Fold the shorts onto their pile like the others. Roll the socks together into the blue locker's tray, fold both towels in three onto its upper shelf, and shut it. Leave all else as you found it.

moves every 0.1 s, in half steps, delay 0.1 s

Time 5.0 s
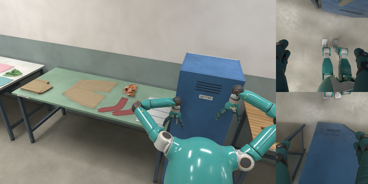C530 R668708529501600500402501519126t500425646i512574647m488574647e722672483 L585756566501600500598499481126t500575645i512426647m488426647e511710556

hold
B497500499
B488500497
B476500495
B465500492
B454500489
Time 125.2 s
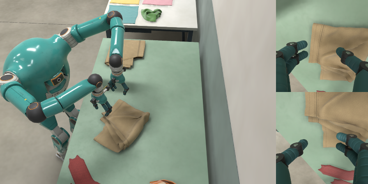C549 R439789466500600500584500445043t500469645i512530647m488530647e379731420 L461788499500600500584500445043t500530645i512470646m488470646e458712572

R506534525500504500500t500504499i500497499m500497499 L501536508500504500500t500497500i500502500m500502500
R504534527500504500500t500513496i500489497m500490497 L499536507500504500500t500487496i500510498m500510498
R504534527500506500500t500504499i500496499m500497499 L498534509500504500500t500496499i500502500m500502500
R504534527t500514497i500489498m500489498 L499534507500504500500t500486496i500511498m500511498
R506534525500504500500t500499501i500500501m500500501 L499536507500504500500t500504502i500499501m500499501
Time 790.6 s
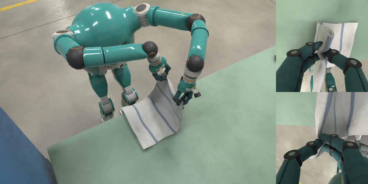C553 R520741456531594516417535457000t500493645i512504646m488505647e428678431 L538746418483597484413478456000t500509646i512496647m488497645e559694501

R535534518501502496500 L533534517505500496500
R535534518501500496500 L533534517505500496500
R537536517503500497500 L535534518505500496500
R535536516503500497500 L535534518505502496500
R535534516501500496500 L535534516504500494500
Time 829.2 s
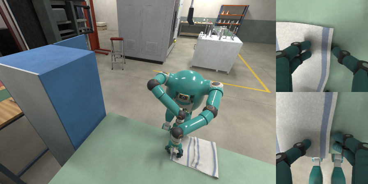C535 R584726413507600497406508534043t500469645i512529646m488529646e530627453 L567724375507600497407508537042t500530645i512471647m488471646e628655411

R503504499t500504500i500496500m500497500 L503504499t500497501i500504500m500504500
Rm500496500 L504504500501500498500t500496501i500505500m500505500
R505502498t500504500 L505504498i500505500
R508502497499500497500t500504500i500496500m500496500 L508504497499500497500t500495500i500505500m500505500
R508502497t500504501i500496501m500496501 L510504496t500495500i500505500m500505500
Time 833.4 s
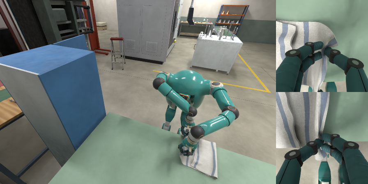C535 R599710407506600498407506537000t500493646i512507648m488505647e542621451 L583709369491599503408490537000t500512645i512495646m488496646e657645400

R520478493 L524476490504500506500
R523478492 L524478490501500507500
R524480490 L525480491501498507500
R524482490 L525480491504500506500
R522480490 L526480489504500506500
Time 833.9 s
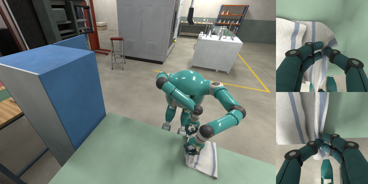C535 R606704405505600498407505537000t500493646i512507648m488505647e548620450 L590702366484598506409483537000t500512645i512495646m488496646e665643399

R524480490 L524480489504500506500
R524480490 L526480489503500508500
R521482491 L526482489503500508500
R521482491 L524484490502500505500
R513488495 L515490495
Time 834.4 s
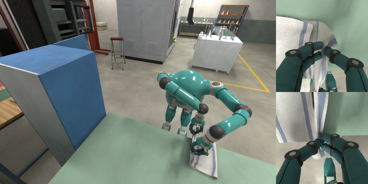C535 R611699402505600498407505537000t500493646i512507648m488505647e553619449 L596697364478597509410476536000t500512645i512495646m488496646e673642399

L504496500
hold
hold
hold
hold
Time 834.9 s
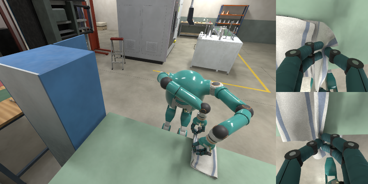C535 R612698402505600498407505537000t500493646i512507648m488505647e554619449 L597696363478597509410476536000t500512645i512495646m488496646e674642399

hold
R510508496 L513510495501500503500
R524518490501500498500 L524518489502500505500
R529522488 L531522487503498508500
R529520488 L529520488503500508500
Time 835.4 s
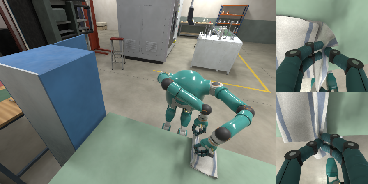C535 R616701400505600498407506537000t500493646i512507648m488505647e558622447 L602699362475596510411473536000t500512645i512495646m488496646e678644399

R526520489498500499500 L529520488503500508500
R526520489 L529522488503500508500
R526520489 L529522488501500507500
R528520490499500497500 L529522488502500505500
R524520490 L526520489502500505500
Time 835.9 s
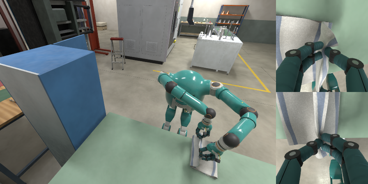C535 R624707397506600497407507537000t500493646i512507648m488505647e565628446 L609705358469594512413466535000t500512645i512495646m488496646e685648400

R518520492e523514497 L521520491
R518520494e522512499 L520520493501500503500
R518518492499500497500e520512498 L521520491501500503500
R518520492e519520495 L521524491501498503500
R519518491 L518520492501500503500
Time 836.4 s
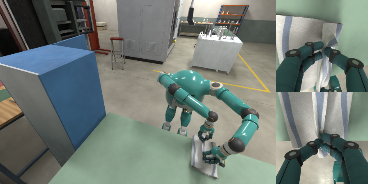C535 R629712395508600497407508537000t500493646i512507648m488505647e571632445 L615710356466593513414463534000t500512645i512495646m488496646e689651400

R518520492498500499500 L518522492503500503500
R516518492 L521520491
R516520494499500497500 L520520493501500503500
R518520494 L518520492500500504500
R518518492 L519522491
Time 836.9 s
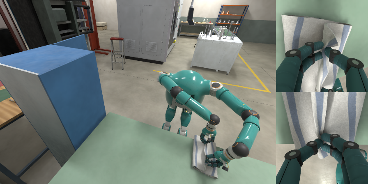C535 R634717393509600496407510537000t500494646i512507648m488505647e576638444 L620716354463592515415460534000t500512645i512495646m488496646e692655401

R518518492 L518518492501500503500
R510512496 L512512496
R503504499498500499500
hold
hold
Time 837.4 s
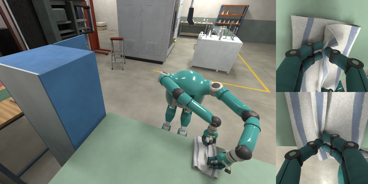C535 R636720392509599496407510537000t500494646i512507648m488505647e579641445 L623719353462591515415459534000t500512645i512495646m488496646e693656401

hold
hold
hold
R501498498
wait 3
R504500500500500496500t500527483i500478488m500481489 L503500497499500497500t500474485i500520489m500518489
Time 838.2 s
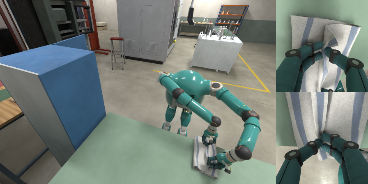C535 R636719392509599496407510537000t500494646i512507648m488505647e579641445 L623719353462591515415459534000t500512645i512495646m488496646e693656401

R505500498499500493500t500509492i500494494m500496495 L507500494498500495500t500490493i500504496m500503496
R505500498497500492500t500488498i500512498m500514499 L509502495498500495500t500508499i500486500m500484500
R507500499496500490500t500480500i500519499m500520500 L509502495498500495500t500515501i500479501m500478501
R507500499496500490500t500477501i500520500m500521501 L509502495498500495500t500517502i500478501m500477502
R506498496497500492500t500487501i500512501m500512501 L509500495498500495500t500511501i500487500m500487501
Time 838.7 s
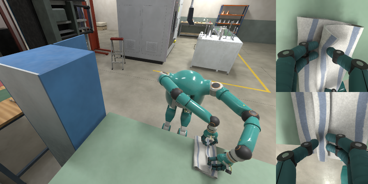C535 R638719392517598493409519536028t500477645i512522646m488522646e575640444 L625719352467593513413464535029t500524645i512478647m488478647e693655401

R509498495497500492500t500496500i500504500m500504500 L511502494497500492500t500504500i500496500m500496500
R513500495496500490500 L514502493497500492500
R515500495496500490500 L514502493497500492500t500499500m500501500
R514498493496500490500 L515500491497500492500i500501500
R514498493496500490500 L515500491498500490500
